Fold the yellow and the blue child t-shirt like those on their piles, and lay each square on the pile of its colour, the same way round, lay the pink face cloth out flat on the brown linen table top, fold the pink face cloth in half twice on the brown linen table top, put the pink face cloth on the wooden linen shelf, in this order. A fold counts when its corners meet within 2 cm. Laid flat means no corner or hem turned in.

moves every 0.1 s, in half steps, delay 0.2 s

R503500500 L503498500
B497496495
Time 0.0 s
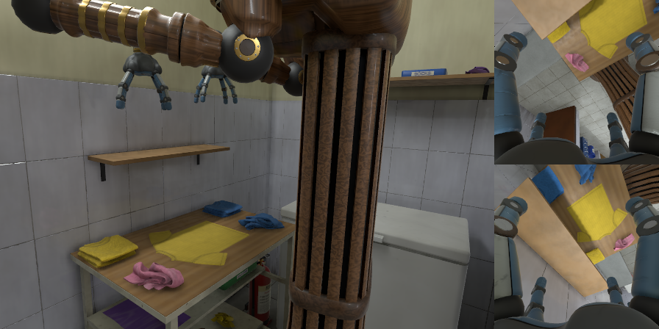C511 R461489615500600500459500409195t500390679i609500679m500609679r391500679e443438515 L406499521500600500541500591196t500610679i610500679m500390679r390500679e389449421

R504498499 B488488484
B476477470
B467469459
B463465453
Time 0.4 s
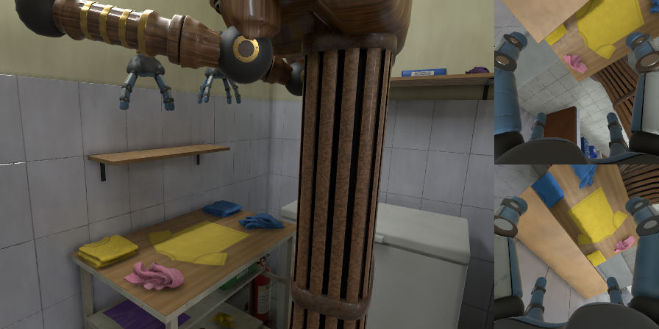C511 R473489620501600501454501411195t500390679i609500679m500609679r391500679e452438522 L413500529501600501546499589196t500610679i610500679m500390679r390500679e394449431

B463465452
B469470460
B479480473
B491492488
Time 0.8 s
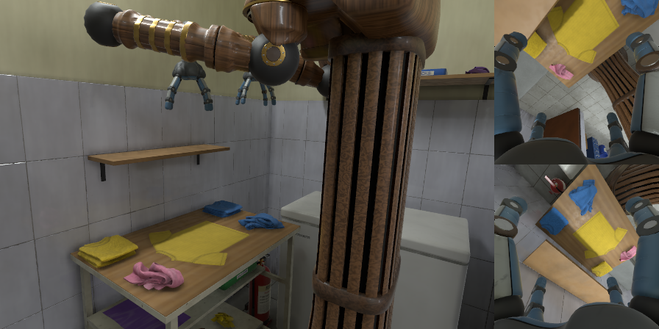C511 R521489637499600499442499418195t500390679i609500679m500609679r391500679e481438540 L449498555499600499558501582196t500610679i610500679m500390679r390500679e411449458

hold
hold
hold
hold
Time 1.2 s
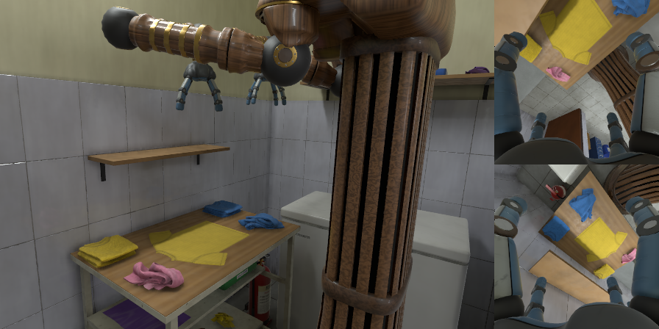C511 R522489636500600500441500419195t500390679i609500679m500609679r391500679e485439541 L448500555501600500559500581196t500610679i610500679m500390679r390500679e414450461

hold
L518494501
hold
hold
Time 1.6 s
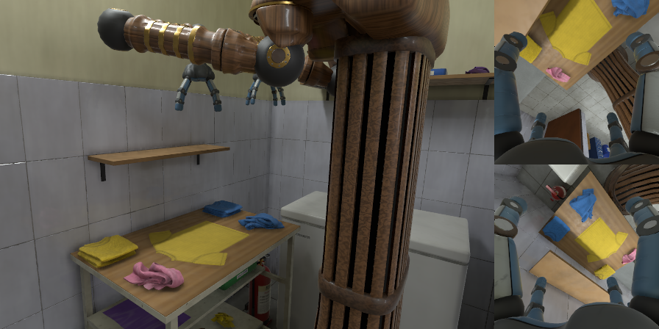C511 R525489638500600500441500420195t500390679i609500679m500609679r391500679e486438543 L452499557500600500559500581196t500610679i610500679m500390679r390500679e414449462

hold
R498498497500470500500 L498500497 B500500500
R504498499500440500500
R510498500500420500500
